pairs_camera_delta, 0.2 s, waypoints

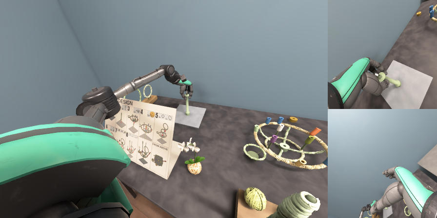R 424 -66 -48, -58 -43 69, 81 -40 43, 96, tips 15 -12 123, 21 106 124, 4 106 125, -13 107 122, -28 104 102. L 139 -73 712, 16 80 57, -83 43 -37, 8, tips 21 -32 123, 26 -62 126, 3 -49 121, -10 -43 56, -22 -42 51. Base. Head 48 28. Camera 520, -15 -80 -57

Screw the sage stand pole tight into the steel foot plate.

R: position x=+0 y=+0 z=+0 | L: position x=+0 y=+1 z=+0 rotation rx=+0.0 ry=-0.2 rz=+0.1 grip=+35 thumb thumb_x=-5 thumb_y=+16 thumb_z=+1 index index_x=-1 index_y=-15 index_z=-1 middle middle_x=+2 middle_y=-32 middle_z=+2 ring ring_x=+0 ring_y=+1 ring_z=+4 little little_x=+0 little_y=+2 little_z=+4 | base forward=+0 left=+0 turn_left=+0.0 | head pan=-0.1 tilt=+0.0
